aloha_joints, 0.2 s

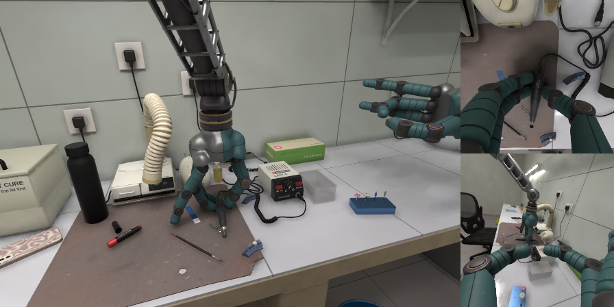R joints 47 63 11 73 53 81 -65, 750 -320 1024, 35 93 -7, 92 -33 21, 27, tips 0 -29 208, 37 164 207, 0 26 210, -37 164 207. L joints 3 76 10 60 140 -49 -65, 858 101 791, 3 0 -100, -3 -100 0, 20, tips 0 23 231, 37 -21 234, 0 -25 234, -37 -136 227. Torso joints 186. Camera 245 223 1198, 90 -23 -38, -26 -96 -4
[0.055, 1.322, 0.171, 1.052, 2.441, -0.863, -1.133, 0.10, 0.000, 0.023, 0.231, 0.037, -0.021, 0.234, 0.000, -0.025, 0.234, -0.037, -0.136, 0.227, 0.818, 1.104, 0.184, 1.274, 0.933, 1.413, -1.138, 0.13, 0.000, -0.029, 0.208, 0.037, 0.164, 0.207, 0.000, 0.026, 0.210, -0.037, 0.164, 0.207, 0.186]

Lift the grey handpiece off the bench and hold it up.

[0.058, 1.281, 0.181, 1.097, 2.443, -0.867, -1.119, 0.02, 0.000, -0.004, 0.219, 0.037, -0.002, 0.226, 0.000, -0.004, 0.226, -0.037, -0.130, 0.230, 0.819, 1.102, 0.184, 1.278, 0.933, 1.412, -1.141, 0.13, 0.000, -0.029, 0.208, 0.037, 0.164, 0.207, 0.000, 0.026, 0.210, -0.037, 0.164, 0.207, 0.186]
